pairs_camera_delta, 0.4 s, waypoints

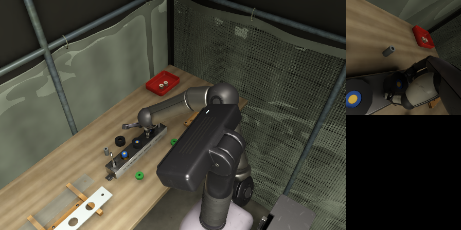R -93 66 1233, 0 71 70, 5 -70 71, 23, tips 19 15 104, 12 64 105, 5 38 53, -9 36 47. Base. Camera 977, -1 -71 -71

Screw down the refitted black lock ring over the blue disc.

position x=-2 y=+0 z=+0 rotation rx=+0.6 ry=+36.7 rz=+35.9 grip=-15 thumb thumb_x=-2 thumb_y=+28 thumb_z=-8 index index_x=+4 index_y=-28 index_z=-9 middle middle_x=+0 middle_y=+0 middle_z=+0 ring ring_x=+0 ring_y=+0 ring_z=+0 | base forward=+0 left=+0 turn_left=+0.0
